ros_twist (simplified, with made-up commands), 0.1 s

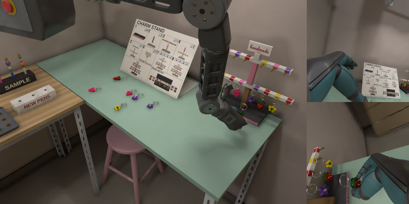R 263 -709 88, 87 -10 -48, -36 -79 -50, 15, tips 14 26 124, 15 68 125, 7 45 64, -10 42 57. L 242 254 328, 15 -84 -52, -92 7 -38, 96, tips 15 12 123, 21 -106 124, 4 -106 125, -13 -107 122. Base. Camera -551 -703 724, 72 33 -61, 41 -91 0

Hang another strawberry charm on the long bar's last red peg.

right_twist: {linear: {x: 0.052, y: -0.229, z: 0.019}, angular: {x: -0.16, y: -0.31, z: -0.03}}
right_gripper: {position: 0.000}
right_thumb: {thumb_x: 0.000, thumb_y: 0.013, thumb_z: -0.005}
right_index: {index_x: 0.001, index_y: -0.019, index_z: -0.005}
right_middle: {middle_x: 0.000, middle_y: 0.000, middle_z: 0.000}
right_ring: {ring_x: 0.000, ring_y: 0.010, ring_z: -0.002}
left_twist: {linear: {x: 0.000, y: 0.000, z: 0.000}, angular: {x: 0.00, y: 0.00, z: 0.00}}
left_gripper: {position: 0.096}
left_thumb: {thumb_x: 0.000, thumb_y: 0.000, thumb_z: 0.000}
left_index: {index_x: 0.000, index_y: 0.000, index_z: 0.000}
left_middle: {middle_x: 0.000, middle_y: 0.000, middle_z: 0.000}
left_ring: {ring_x: 0.000, ring_y: 0.000, ring_z: 0.000}
cmd_vel: {linear: {x: 0.000, y: 0.000}, angular: {z: 0.00}}
